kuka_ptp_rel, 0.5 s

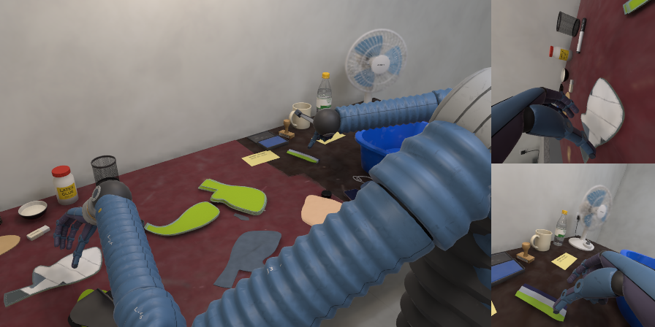R joints 57 33 -80 89 9 -94 140, 846 -226 829, 53 -3 -85, 26 -95 19, 24, tips 16 13 145, 15 68 143, 6 35 79, -9 32 70. L joints 19 49 -19 89 13 -60 10, 744 675 816, 3 53 -85, -100 -1 -4, 64, tips 15 -2 143, 23 -81 142, 6 -81 142, -10 -82 138. Torso joints 473. Camera -229 779 1550, 73 -48 -49, -56 -83 -2

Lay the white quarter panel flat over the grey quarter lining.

R: GRIP(22.5)
L: PTP_REL {A1 2.25, A2 -2.34, A3 -0.61, A4 -1.69, A5 -2.96, A6 -3.35, A7 1.90}
L: GRIP(95.1)
L: SET_thumb({thumb_x 1.0, thumb_y 7.3, thumb_z 1.4})
L: SET_index({index_x 0.0, index_y -13.2, index_z 0.0})
L: SET_middle({middle_x 0.0, middle_y -12.3, middle_z 0.0})
L: SET_ring({ring_x 0.0, ring_y -12.2, ring_z 0.1})
